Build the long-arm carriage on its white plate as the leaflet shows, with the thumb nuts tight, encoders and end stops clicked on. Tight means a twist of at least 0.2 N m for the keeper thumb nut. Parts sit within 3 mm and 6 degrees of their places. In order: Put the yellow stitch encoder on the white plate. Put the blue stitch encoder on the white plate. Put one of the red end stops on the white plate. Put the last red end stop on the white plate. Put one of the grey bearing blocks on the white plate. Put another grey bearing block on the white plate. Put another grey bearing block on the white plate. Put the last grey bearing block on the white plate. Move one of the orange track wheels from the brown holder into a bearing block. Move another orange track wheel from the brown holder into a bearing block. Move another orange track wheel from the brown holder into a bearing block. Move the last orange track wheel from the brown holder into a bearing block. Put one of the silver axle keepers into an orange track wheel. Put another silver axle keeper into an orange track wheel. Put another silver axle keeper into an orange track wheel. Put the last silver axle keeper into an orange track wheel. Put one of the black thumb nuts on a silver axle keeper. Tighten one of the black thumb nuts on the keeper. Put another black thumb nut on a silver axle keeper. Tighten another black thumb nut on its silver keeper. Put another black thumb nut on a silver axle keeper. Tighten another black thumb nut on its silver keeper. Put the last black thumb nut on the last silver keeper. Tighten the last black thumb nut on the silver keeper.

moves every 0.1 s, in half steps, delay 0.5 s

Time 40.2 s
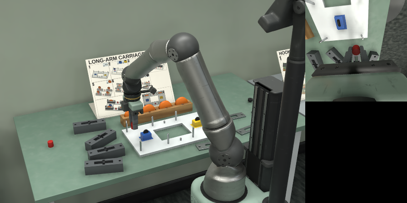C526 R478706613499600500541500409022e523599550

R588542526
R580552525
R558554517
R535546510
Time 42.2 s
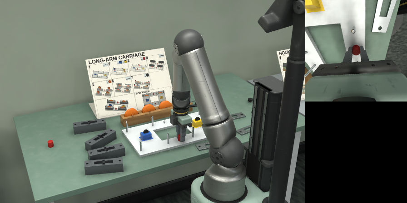C526 R525731626500600500541500409023e527603569

hold
R500496500500500500515
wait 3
R499482502500498500500
R496450500502496501500e517482464
R475432499504488501500
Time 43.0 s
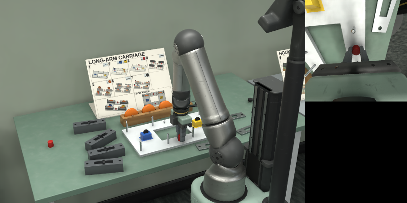C526 R525731626500600500541500409024e527603569

R442436499506478502500
R419450502507472503506
R405464501508468501500
R399476501508468501500
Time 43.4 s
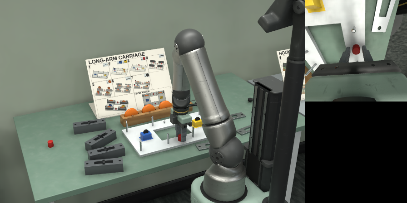C526 R525729626500600500541500409037e528602567

R397486500508470501500
R397490500510470502500
R397494500510470502500
R397496500511470500500
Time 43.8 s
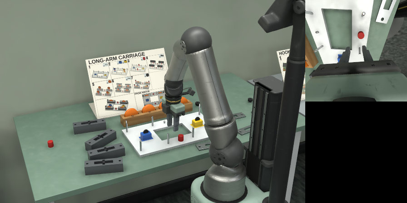C526 R513716626498600504554505416043e532598558

R397500500511468500500
R397502500511468500500
R397504500509470499500
R395506499510470497500
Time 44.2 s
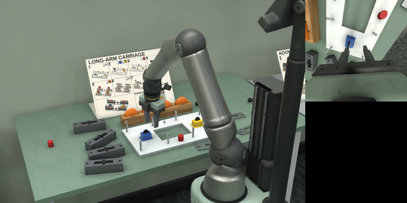C526 R490711626496599510573510432043e527599556

R397506500512470498500e443532497
R397508500512470498500
R397510500512470498500
R397510500512470496500
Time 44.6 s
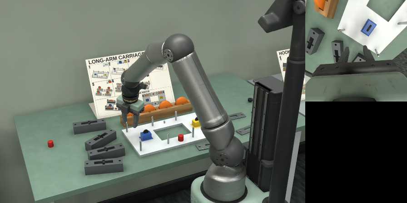C526 R467711626493598516587514453043e517603556

R397510500512470496500
R399514501512470496500
R400514501512470496500
R397516498513470494500
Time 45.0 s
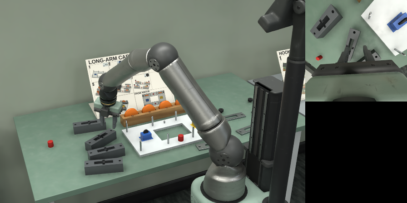C526 R444713626491597522596515476043e504611557

R397518500513472494500
R397520500513472494500
R400522501513472494500
R412524500513474494500
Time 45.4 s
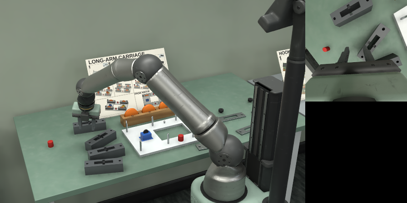C526 R421715626488595528599512500043e492622558

R428526502510478496500
R452518501507486498500
R480510503503494499500
R496500500
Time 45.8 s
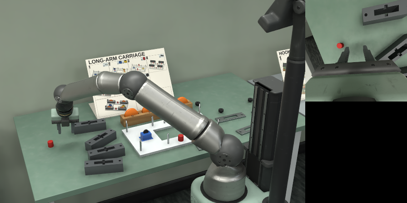C526 R398719625486593534597506523043e480638561

hold
hold
R500524500
R500546500
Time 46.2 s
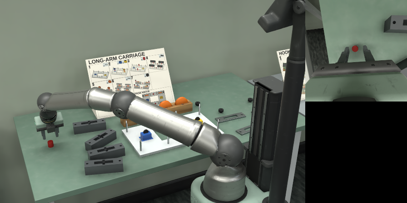C526 R382724625484591539592500539043e472656564

R500542500
R501526498
R500516500
R500510500
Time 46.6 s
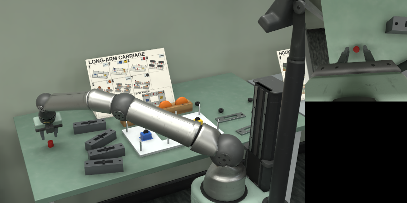C526 R381724625484591539592500540043e472658564

hold
hold
R500500500500500500460
R500500500500500500460
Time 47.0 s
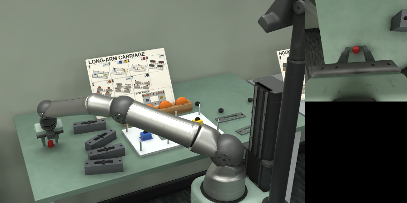C526 R381732625484591539592500539043e471661564

R500500500500500500464
hold
hold
hold
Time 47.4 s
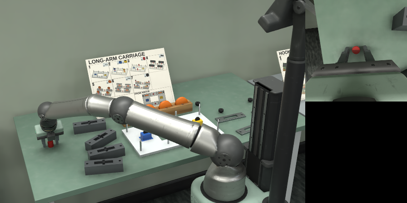C526 R381734625484591539592500539043e470661564

R521474506
R546452514e525422486
R571448522e536406486
R586462528
R595466531
R596468529
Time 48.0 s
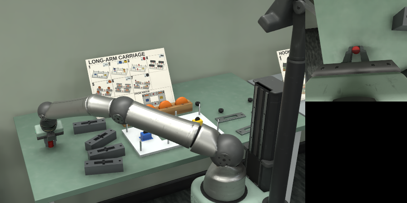C526 R381734625484591539592500539023e470661564

R596472529
R598474530
R598476530
R598478530
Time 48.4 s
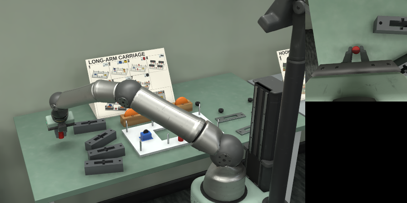C526 R396724630483591539592500540023e478641562

R597480532
R597480532e554458506
R598482530e554462504
R600484531e556466509
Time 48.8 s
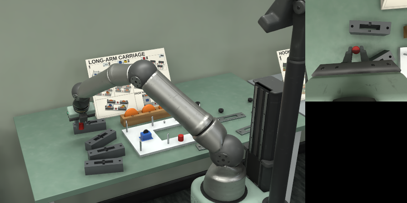C526 R418717637483591539592500540023e491625563

R599488533
R600490531e567472520
R600492531e575474528
R601494533e577478528
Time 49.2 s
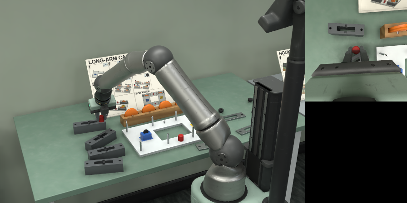C526 R439713644483591539592500540023e504614565

R599502533e576484530
R598506530e574490529
R598514530e573494529
R596522529e569500532
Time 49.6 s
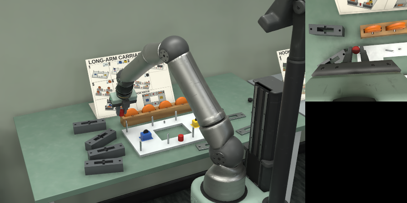C526 R462710651484591539592500540023e517607568

R590540529e562510540
R578552526e551518544
R552554516e533520541
R528548507e515518532
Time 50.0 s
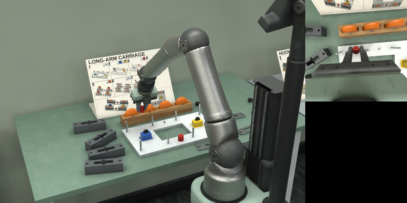C526 R484710658484591539592500540023e534603575

R512530503e503510519
Re500502504
hold
hold
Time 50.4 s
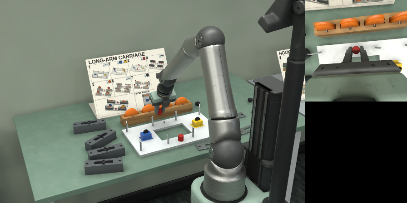C526 R504718665484591539592500540023e548605583

R500504500
R500510500
R500522500
R498530499
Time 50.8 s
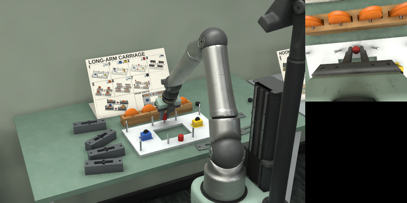C526 R508725666484591539592500540023e550608588

R500524500
R500514500
hold
R500508500
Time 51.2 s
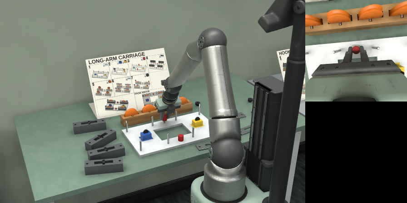C526 R508727666484591539592500539023e550608588

hold
hold
R500502500
R501498498
R501496498
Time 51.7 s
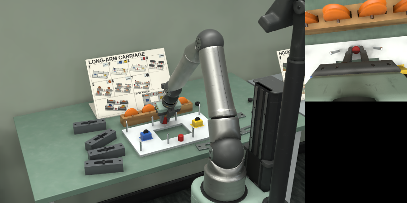C526 R507730666484591539592500539023e547610591

hold
hold
R501496498500500500515
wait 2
R500500500
R500482500
R498450499497504501500e532484480
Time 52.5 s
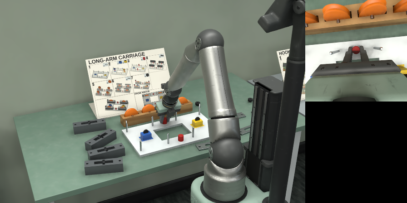C526 R507730666484591539592500539023e548610590

R493426495492512503500
R484414492488520504500
R466416482485526505524
R451424472484530507500
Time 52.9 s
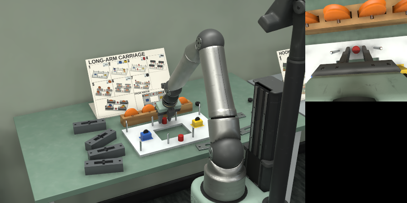C526 R507729665484591539592500540038e548609590

R437440464484530507500
R422458458483530504500
R414480455484530502500
R413496455484530502500
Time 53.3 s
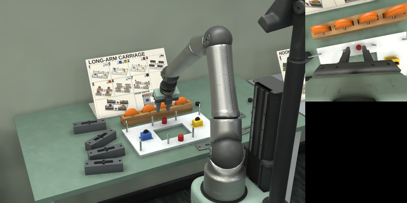C526 R505712664486593535596504528038e553605584

R413506455486530503500
R413516455487530501500
R415524453485532500500
R417530454487532501500
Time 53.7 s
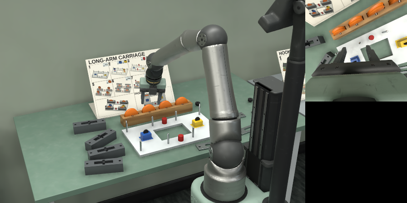C526 R490701655489596526599510504062e548602578

R417534454487530499500
R417538454487530499500
R420542458487532499500
R424546459488532497500
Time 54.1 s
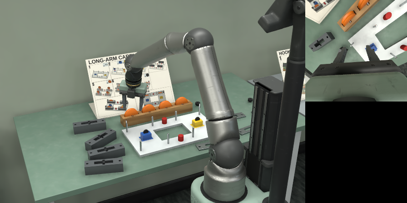C526 R470703645493598517597510479062e537605580

R431548462488528497500
R445546470490524498500e455542516
R466532482494516498500
R486514492498506499500
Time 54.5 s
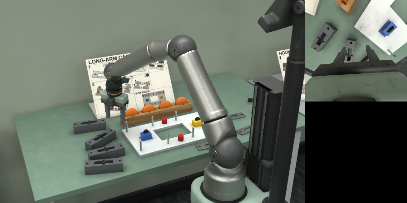C526 R452711635497600508589507455062e523612584

hold
hold
hold
R500526500
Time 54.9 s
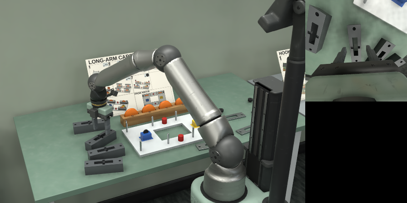C526 R438721627500600500578500438062e510622587

R499552502500502500500
R499548502
R501530498
R503518499
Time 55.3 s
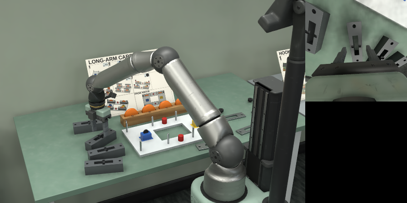C526 R437722626500600500577500436062e508624587

R500512500
hold
R500500500
R499500502500500500460
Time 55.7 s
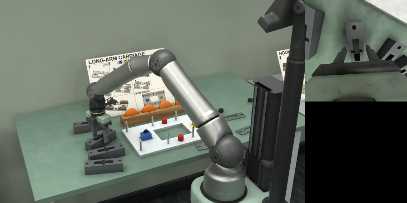C526 R437730627500600500577500436062e506627589

R500500500500500500460
R500500500500500500460
R500500500500500500490
R500500500500500500490
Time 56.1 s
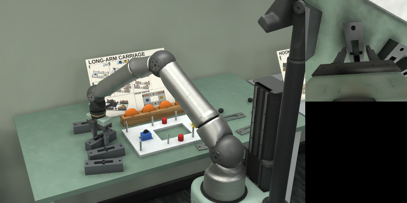C526 R437732626500600500577500436062e506628589

R500500500500500500490
hold
hold
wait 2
R514470497500504500500
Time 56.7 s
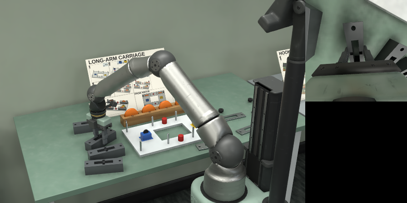C526 R437732626500600500577500436042e506628590

R528442494500510500500
R552434488500514500500
R571446485500516500500
R585454482500518500500
R587460481498520499500
R589468482498520499500
R590472480500518500500
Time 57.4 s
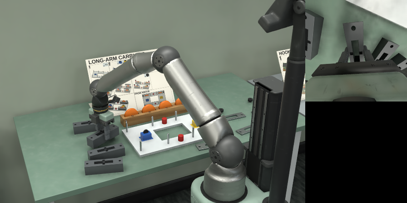C526 R442724625500600500573500432042e509623587

R591476478501518498500
R592480479499520497500
R594486481498520499500
R589490482500518500500
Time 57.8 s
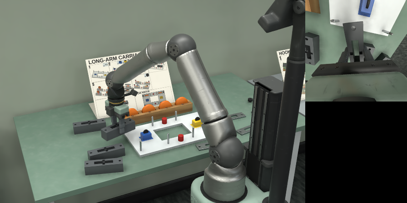C526 R460715622500600500563500422042e522610579

R576502483500514500500
R559512487498512499500
R531510493499508497500
R507502498
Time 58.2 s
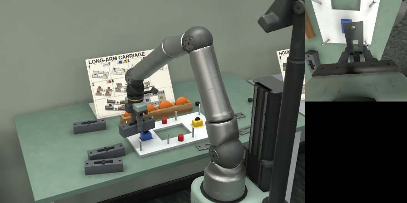C526 R481710617500600500550500414042e535601569

R500500500500500500500
hold
R500498500
hold
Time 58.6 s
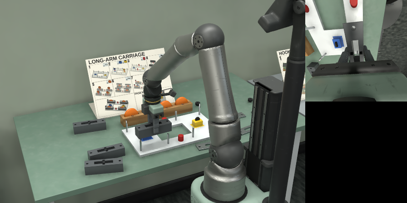C526 R496712614500600500541500409042e543596561

R500502500
R500510500
R500524500
R500534500
R498528499
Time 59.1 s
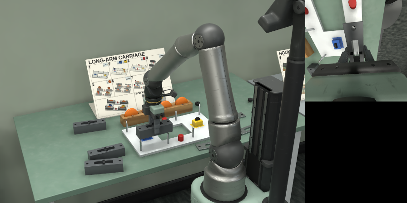C526 R496712614500600500540500409042e543596561

R500516500
R500506500
hold
hold
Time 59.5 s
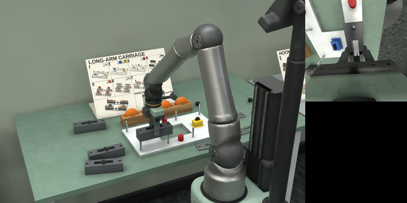C526 R496716614500600500540500409042e542597562

hold
R500520500
R500542500e490512530
R500542500
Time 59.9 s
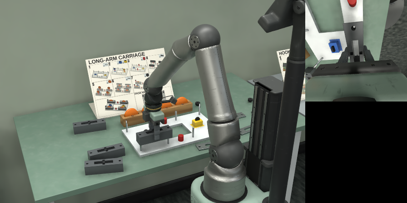C526 R496719614500600500540500409042e540598565

R502528501
R500516500
R500510500
hold
hold
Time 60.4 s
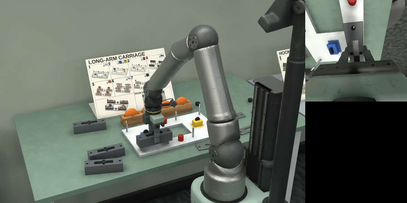C526 R496724614500600500540500409042e539600569

R500500500500502500514
hold
R500500500500500500500
hold
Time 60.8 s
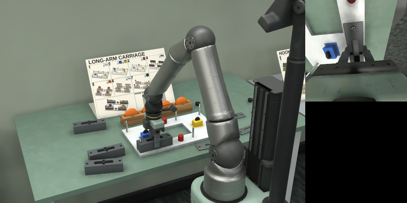C526 R496729614500600500540500409042e537601572

R500496500
R499468497
R492440493500502500500
R465440475500506500500
